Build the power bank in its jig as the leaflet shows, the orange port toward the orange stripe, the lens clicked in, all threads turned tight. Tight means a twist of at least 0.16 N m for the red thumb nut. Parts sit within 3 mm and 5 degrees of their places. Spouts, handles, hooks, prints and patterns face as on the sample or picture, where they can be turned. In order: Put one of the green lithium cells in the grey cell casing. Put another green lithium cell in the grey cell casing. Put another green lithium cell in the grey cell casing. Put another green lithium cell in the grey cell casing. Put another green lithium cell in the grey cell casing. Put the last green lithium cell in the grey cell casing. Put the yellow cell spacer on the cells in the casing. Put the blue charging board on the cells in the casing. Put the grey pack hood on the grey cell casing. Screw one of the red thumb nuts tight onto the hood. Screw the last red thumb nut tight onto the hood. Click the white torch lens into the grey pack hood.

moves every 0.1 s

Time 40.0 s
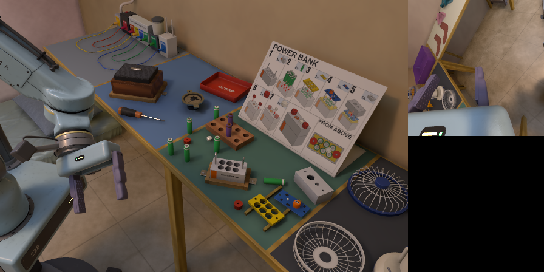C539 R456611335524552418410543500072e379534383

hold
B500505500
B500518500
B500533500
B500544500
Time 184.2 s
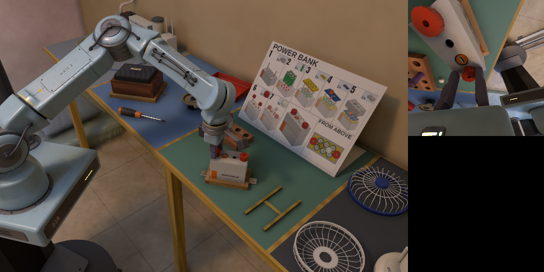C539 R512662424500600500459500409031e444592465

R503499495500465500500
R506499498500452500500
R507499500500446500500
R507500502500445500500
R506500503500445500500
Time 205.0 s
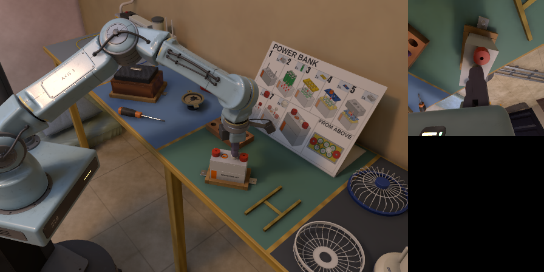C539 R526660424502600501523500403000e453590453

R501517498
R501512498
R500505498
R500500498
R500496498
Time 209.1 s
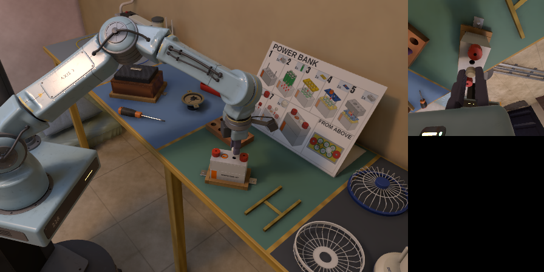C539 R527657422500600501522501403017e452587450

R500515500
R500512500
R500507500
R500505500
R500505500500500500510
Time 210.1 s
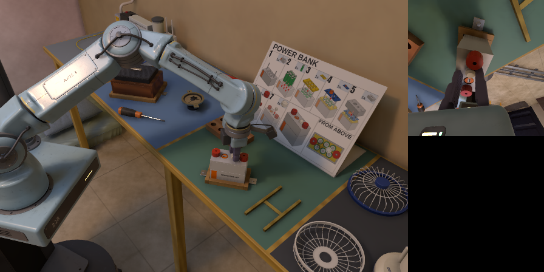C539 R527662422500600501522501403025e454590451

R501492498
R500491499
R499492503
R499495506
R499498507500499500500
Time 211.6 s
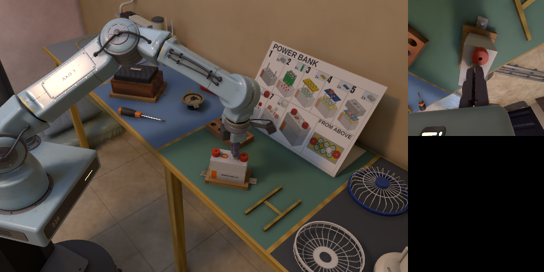C539 R526660424500600501523501403002e453589452

R500511500
R500515500499500500497
R500520500
R500524500
R500528498
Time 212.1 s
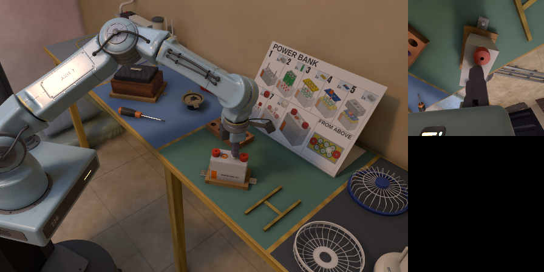C539 R526660424502600500523500403000e452589452

hold
R500529498
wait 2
R500523498
R500518498
R500511498
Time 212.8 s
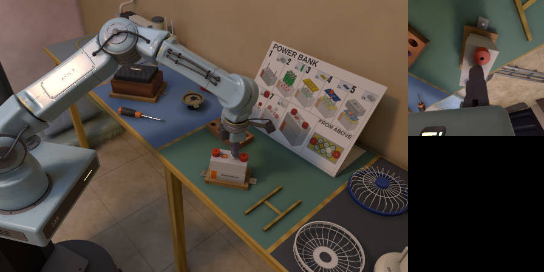C539 R526660424502600500523500403000e452589452

R500504498
R500499497
R500495497500500500520
R500494499500500500500
hold
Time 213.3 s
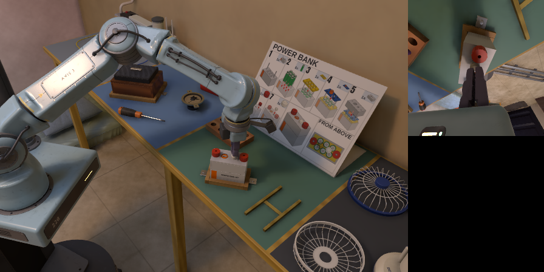C539 R526658424500600500523500403008e452588451

hold
hold
hold
R501500499
R502500495
R502501492500499500500
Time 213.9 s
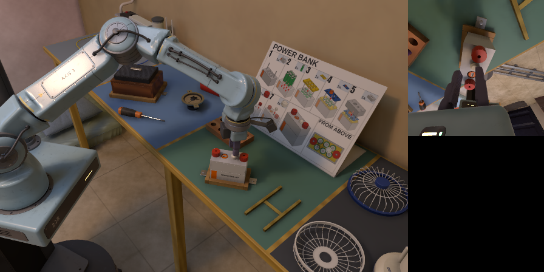C539 R526658423500600500523500403026e452588451

R501505494
R501508497
R500510499
R500509500500500500496e502507504
R500505502
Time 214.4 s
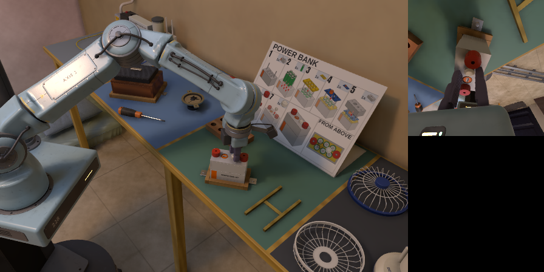C539 R527662421500600500524500403026e454590451

R500502502
hold
hold
R500500501500500500490
hold
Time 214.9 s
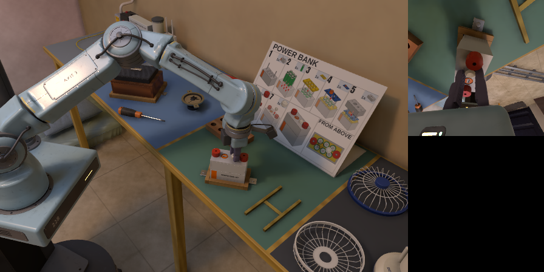C539 R527662422500600500524500403018e454591451

hold
hold
hold
R500500500500500500490
R500499500
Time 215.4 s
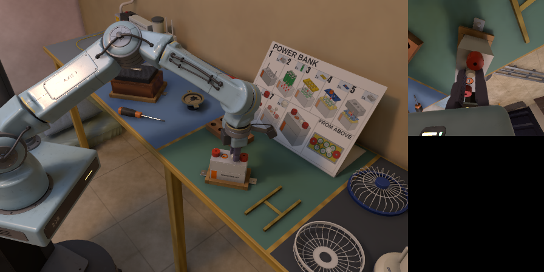C539 R527662422500600500524500403017e454591451

R500498500
R500497499
hold
hold
hold
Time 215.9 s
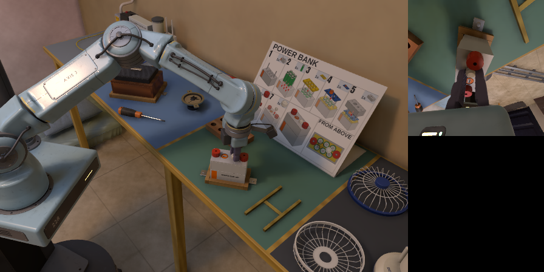C539 R527662422500600500524500403017e454590451

R500501500
R500502500500500500510
R500502500500500500508
hold
hold
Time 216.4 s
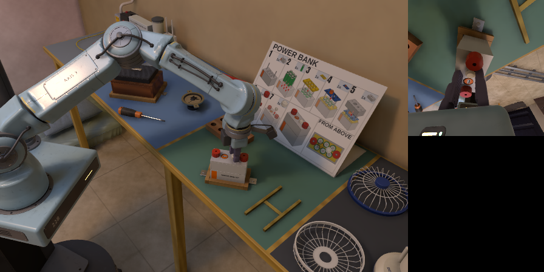C539 R527663422500600500524500403025e454591451

hold
R500499499
R500497498
R500492498
R500486499
R500479499
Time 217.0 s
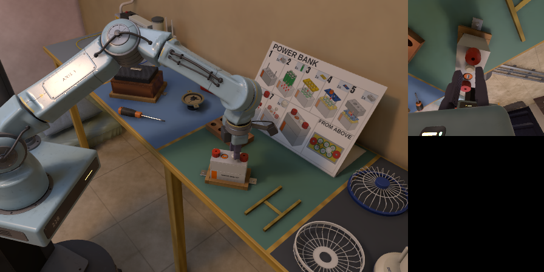C539 R527658421500600500524500403025e453589450

R499474500501500499500
R493473500502500495500
R487475500502500491500
R481478499503500487500
R479483499504500485500
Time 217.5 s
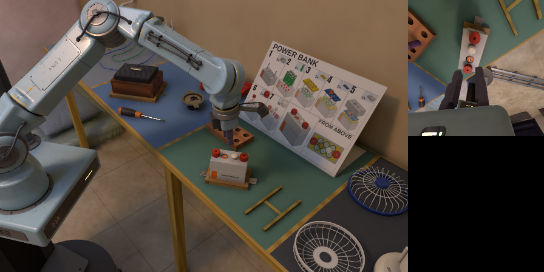C539 R522646421513599504524500403025e443576452

R478486499504500484500
R478489499503500484530
R478490499503500484500
R479491499504500485500e469474496
R484493499503500488500e476481495
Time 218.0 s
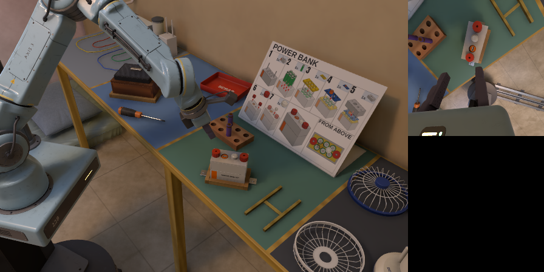C539 R509639420544589511525500403055e425560452

R489496500502500492500e484487494
R495499500e492493496
hold
hold
R500500500
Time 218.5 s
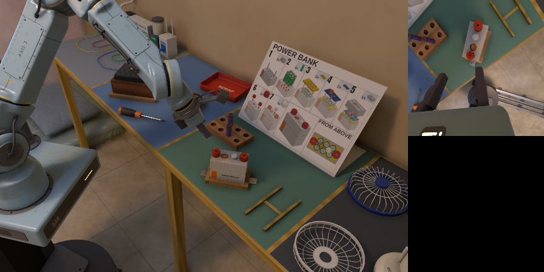C539 R507639420548587512525500403055e420556450

hold
hold
hold
hold
hold
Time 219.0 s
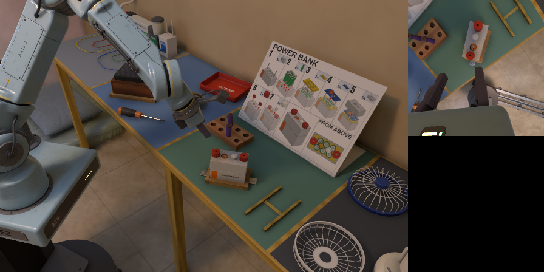C539 R507639420548587512525500403055e420556450

done
